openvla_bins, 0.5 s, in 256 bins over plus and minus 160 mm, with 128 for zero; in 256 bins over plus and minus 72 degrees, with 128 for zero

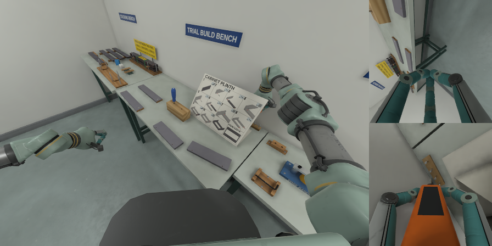R 449 -89 765, 18 57 80, -93 -16 32, 36, tips 0 -29 146, 26 15 146, -17 10 146. L -414 63 620, 6 -1 100, 7 100 0, 0, tips 0 7 146, 6 -5 147, -6 -5 147. Base. Camera 621, 0 -70 -71

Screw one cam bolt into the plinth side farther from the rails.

128 135 122 124 125 130 38 128 128 128 128 128 128 128 128 128 128 128 128 128 128 128 1 128 128 128 128 128 128 128 128 128 128 128 128
